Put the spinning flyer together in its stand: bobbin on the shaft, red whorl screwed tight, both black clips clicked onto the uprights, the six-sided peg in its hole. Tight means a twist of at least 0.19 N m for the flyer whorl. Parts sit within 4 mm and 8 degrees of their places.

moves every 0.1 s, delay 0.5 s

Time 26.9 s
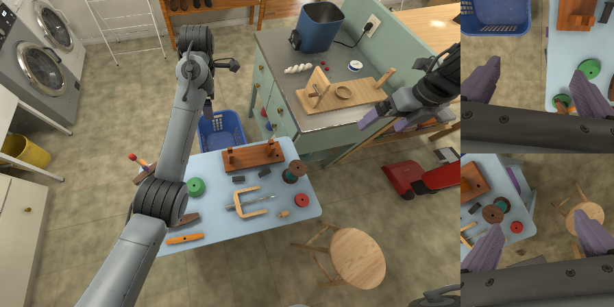C564 R605607322497600505600503497094e628519249 L481620353504600502503502400094e461598270

hold
B499497501
B496488503
B491476507
B487465510
B484456512
B482448514
B480443516
B479441517
B479441517
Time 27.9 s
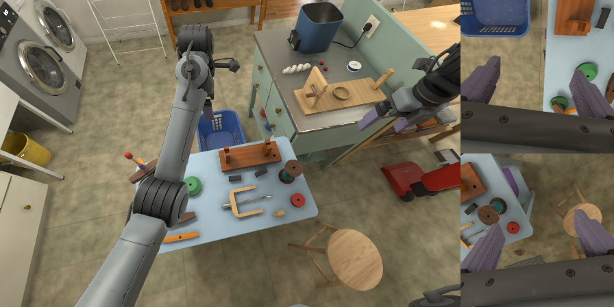C564 R614608319497600505600503498094e636520246 L490620349504600502505502400094e469599266

B480443516
B482448515
B485455513
B488464511
B491475508
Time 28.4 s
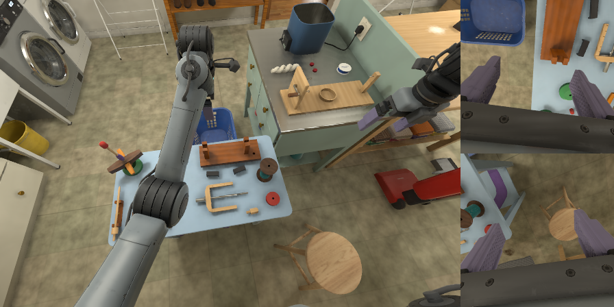C564 R613607323497600505600503500094e636519250 L489620351504600502506502400094e469598267

B495486504
hold
hold
hold
hold
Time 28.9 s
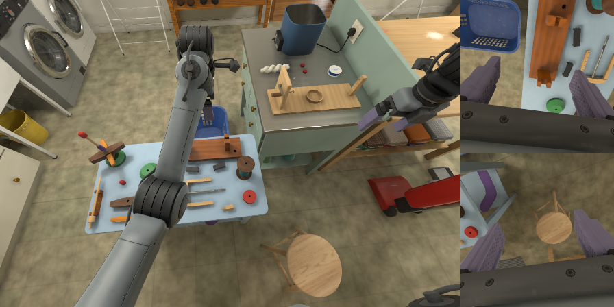C564 R608607322497600505600503498094e631519249 L485620352504600502504502400094e465598269

hold
hold
R497502500502497501500 L499502500503503500500
R492504499505492502500 L499504501506506501500
R482509497510483505500 L497509501512513502500
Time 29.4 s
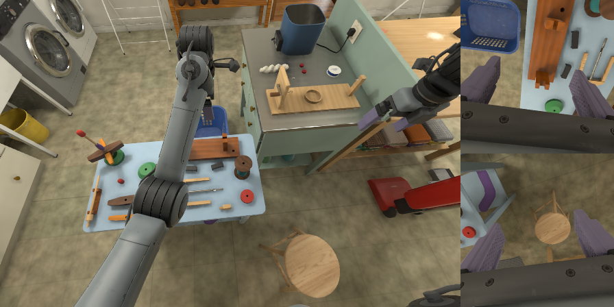C564 R606609323497600505600503499094e631521250 L482622352504600502505502400094e464600268

R472514496515474507500 L496512502519520504500
R463518494518471509500 L495516501524524506500
R456519493520472511500e527542474 L496516502527527508500
R451520492518478514500e519535479 L495516503529528511500
R448520491514486518500e512525484 L494514502529528514500
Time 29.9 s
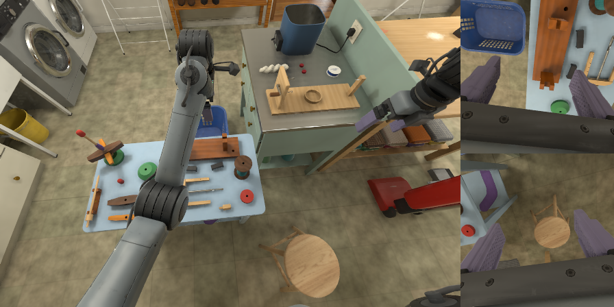C564 R602611322492599512599506513094e635525246 L482624352503599512494512401094e463607265

R446520491509494523500e508520491 L493512501529526518500
R445520491506499525478 L493511501529525521460
R444520493506500524500 L493511500529524524460
R444521496507499521500 L494511498528522527460
R447522499511497512500 L492512496527520529500
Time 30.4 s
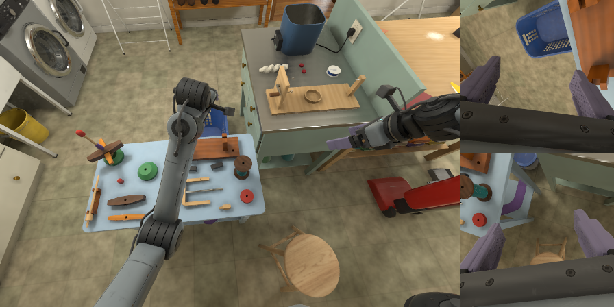C564 R578622318460585534580516557094e648544235 L479632353503581558444550434094e453633247

R450524499516496503500 L490512495526518531460
R451526496517495494500 L488512493525516534465
R452528494515494488500 L488512490523516538500
R458530491512494486500 L487513487520515541500
R468533487508495487500 L487515484516515543500
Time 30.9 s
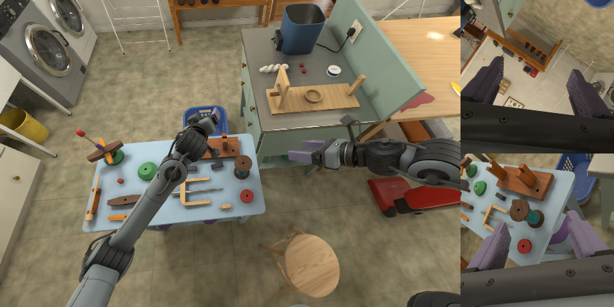C564 R547633315430558542568535565072e650563241 L476638352506543590405531492072e414633236

R485535485504497490500 L488517480509516544500
R499533486502499495500 L487517477504517544500
R506524490501500498500 L488517473499519543500e466465491
R507514493 L488519469494520543500e467460491
R505505498 L487518466492521543500e471460491
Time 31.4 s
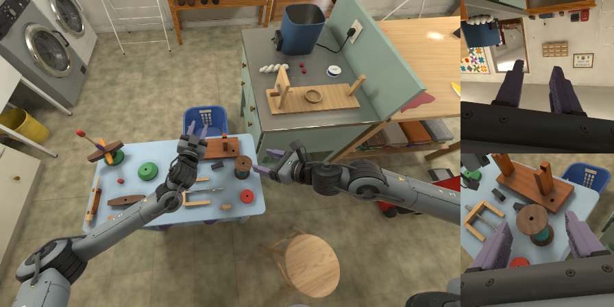C564 R523650309436560549563503578072e641596254 L469647344518514597417449523037e397622233

L487518462492522542500e476461492
L487518460493522542500
L488517458494522543500
L489517456496522543500
L490517455498522544500
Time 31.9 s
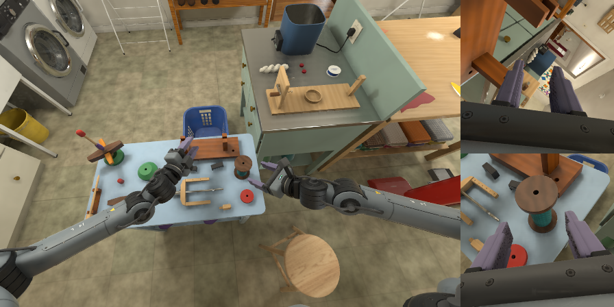C564 R525660306438561550563500578072e641600251 L463655329531538587484412544037e380604228

L490518454499521544500e502491509
L491517454500520544500e506496514
L492516457500518541500e510502517
R500500500 L494514461499515535500e513503521
L497510472500511525500e512501519
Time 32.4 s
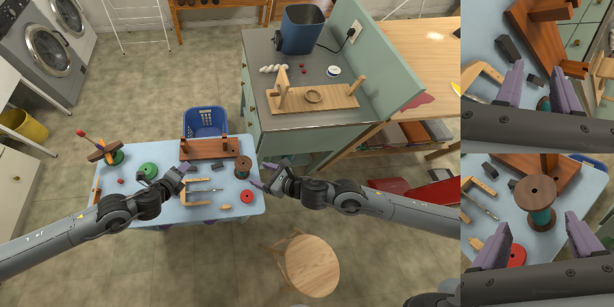C564 R525660306438561549563500578072e641600251 L456665306520568571568439540037e374592225

L498506484500506515500e509504514
L499503492500502507500e505505506
Le501503500
hold
L500500500500500500500
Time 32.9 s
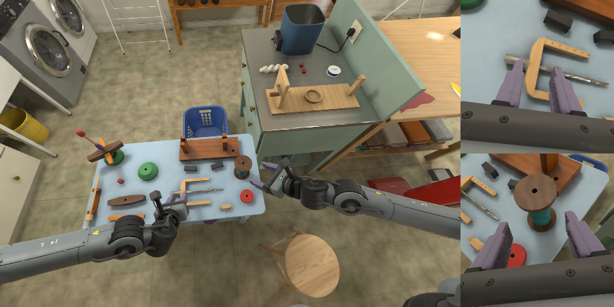C564 R522656307439561550563500578072e637596252 L449669286493573568599498513037e375586236

hold
L500500501
R498503502 L501502502
R496506504 L501505503
R491512508 L501510507
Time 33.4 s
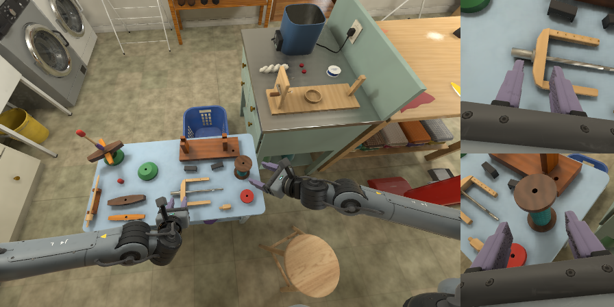C564 R525660306438561550563500578072e641600251 L452674282489572568599505511037e380591236

R486519512 L502514511
R483523515 L500516513
R481523516 L498517513
R481522516 L498513510
R483521514e480518511 L499508506499500500464
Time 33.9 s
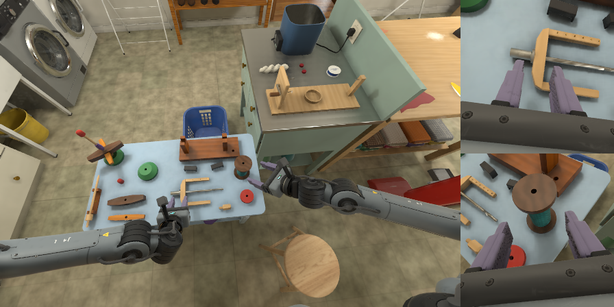C564 R523663307438561549563500578072e639604252 L453676284489572568599505511037e381591238

R487516510499500499500e485512509 L500504502
R492509506 L500501501500500500500
R497504503500500500500
hold
hold
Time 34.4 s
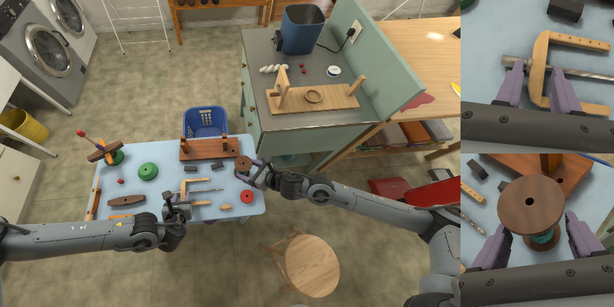C564 R513675316438561549563500578072e628617256 L452683290489573568599505511037e386591244

R500500500500500500460
R500500500500500500460
R500500500500500500460
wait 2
R500500500500500500460
R500500500500500500460
R500500500500500500490
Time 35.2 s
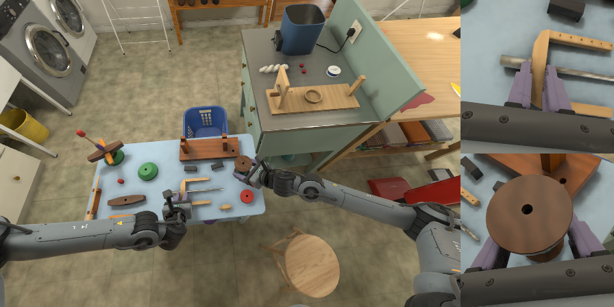C564 R508674319439562549563500578072e622616259 L449680292489573568599505511019e382587246

R500500500500500500490
R500500500500500500490
hold
hold
hold
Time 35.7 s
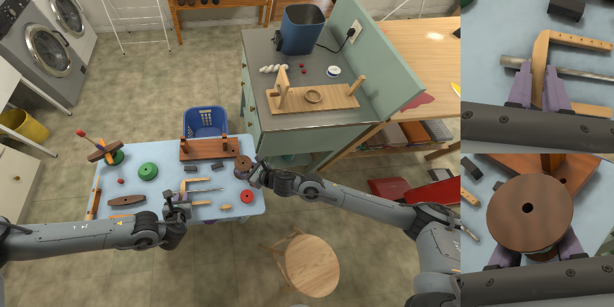C564 R508674319439562549563500578043e622616259 L449680292489573568599505511019e382587246

hold
R500496500 L500497500
R500490500 L500492500
R501481499498502502500 L501483501
R502474497494504504500 L501476504500501500500
R504473495486509509500 L499471509499503500500
R504475493478515514500 L498467516499505501500
R504481491472520518500 L497465523499507502500e498502497
R503487491467523520500 L498464529498509502500
R502490491464525520500 L499461532498511503500
R502491492464526519500 L500458531498511503500
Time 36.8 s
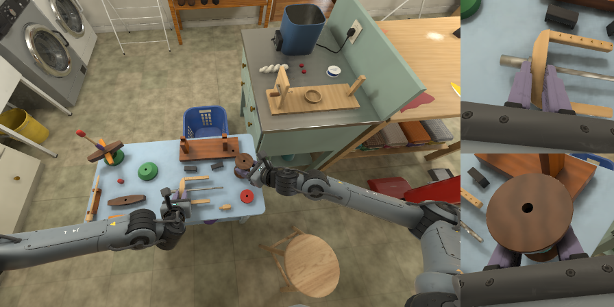C564 R508665318438562548566508574043e625611260 L449672293490573567599505509019e377592236

R501492491463526517500 L502460527498510502500
R500492491463526516500 L502467522498509502500
R499492492463527515500 L502477515499506502500
R499494492462527513500 L501487508500503501500
R499494493461527511500 L501495503
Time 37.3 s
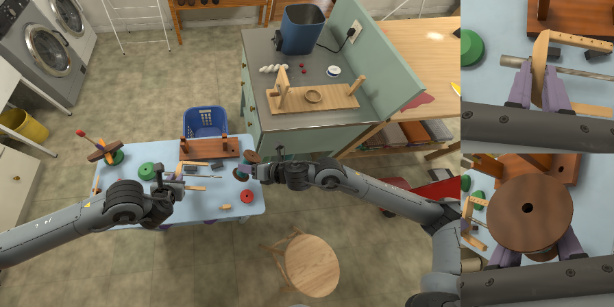C564 R513660311433565536574564522043e631611258 L451656305498575566599509492019e380590237

R497494494462527510500 L500498501
R496494495462528509500
R495495495462528507500
R493495497464526506500
R491496498468524504500
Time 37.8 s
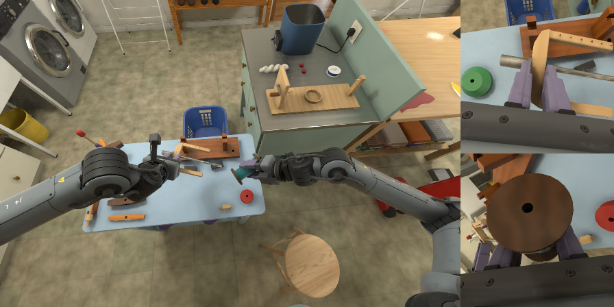C564 R513656307430568523545566440043e630612260 L452643313503577563597512480019e381584240

R489497500477517502500
R487498502486510501500
R489499502493505501500
R493500501
hold
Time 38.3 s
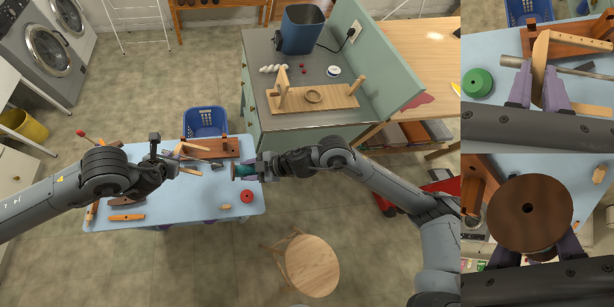C564 R510653304430571509491505400043e624615264 L452643314503577564597512481019e381583241

hold
hold
hold
hold
L499500501
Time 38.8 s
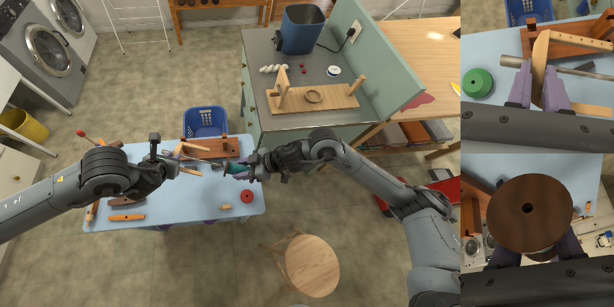C564 R505653305430571507482491402043e619618267 L452643314503577564597512481019e381583240

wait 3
R498501502501500500500
R496501503502500500500
R495500502
R495499501
R495499501
R495499501
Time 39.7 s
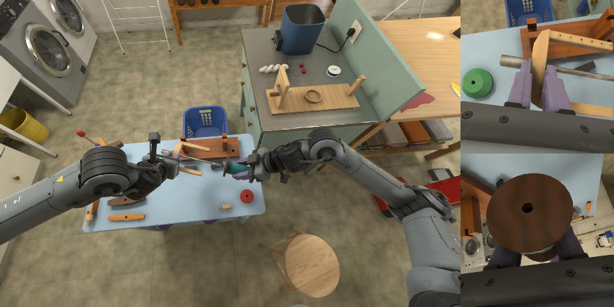C564 R505653305430571507482492402043e618618267 L452643314503577564597512481019e381584240

R494499501
R494499502
R496500501
R497500501
hold
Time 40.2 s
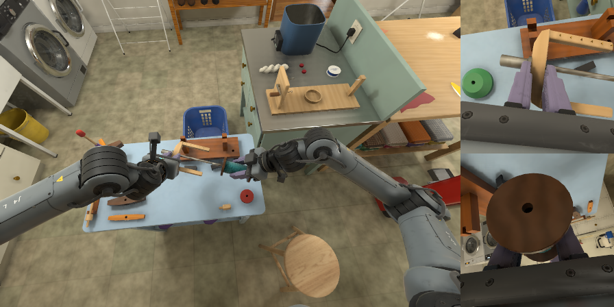C564 R503653306430571508482493402043e616619269 L452643314503577564597512481019e381584240

L500499500
hold
hold
R495499501
R490498502
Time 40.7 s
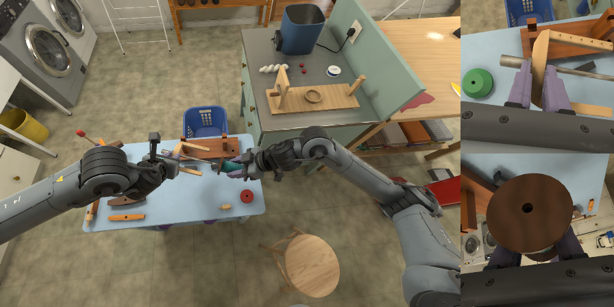C564 R500653306430571508482493402043e614620270 L452643314503577564597512481019e381584240

R483497503
R478497505
R473496506
R469496507
R468496507
R469496507
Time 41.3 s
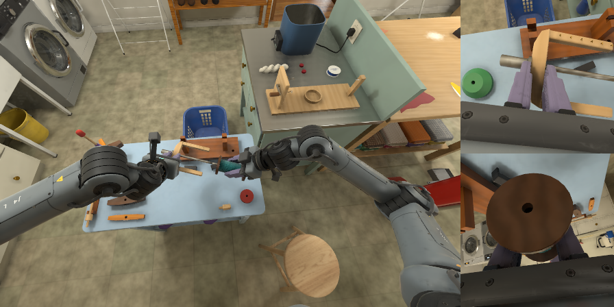C564 R496652307430571508482493402043e610621272 L452643314503577564597512481019e381584240

R471496506
R474496505
R480497504
R487498503
R492499502
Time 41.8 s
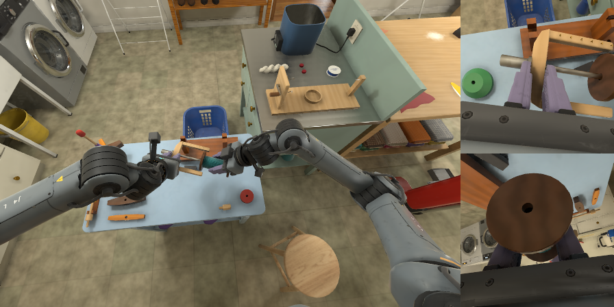C564 R481650310430571508482493402043e594623280 L452643314503577564597512481019e381584240

R495499501
R498499501
hold
hold
L500500500499500500510
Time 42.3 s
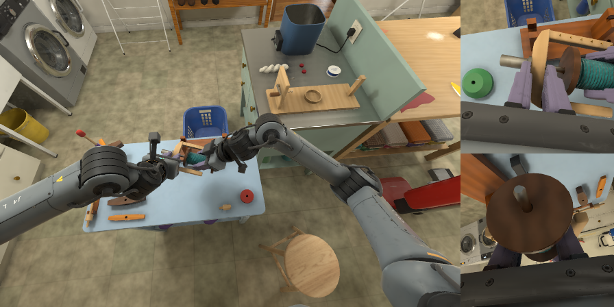C564 R470649312430571508482493402043e585623284 L452643314503577564597512481019e381584240

L500500500499500500508
hold
hold
hold
hold
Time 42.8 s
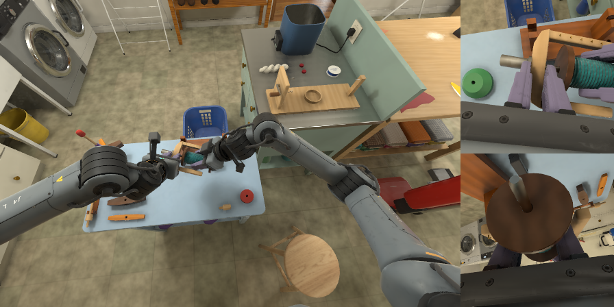C564 R469649312430571508482493402043e584622284 L452643314503578563597512480019e381583241

hold
L500498498
L499495495
L498489490502499498500
L497485485503496495513
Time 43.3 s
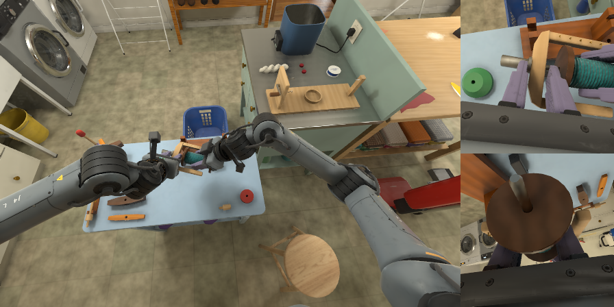C564 R469649312430571508482493402043e584622284 L452643314503578563597512480027e381583241

L496484483506491490500
L496486486509486484500
L496492489511484479500e481509462
L497495494512484477500e482512456
L497497496510486479500
L498499497508489482500
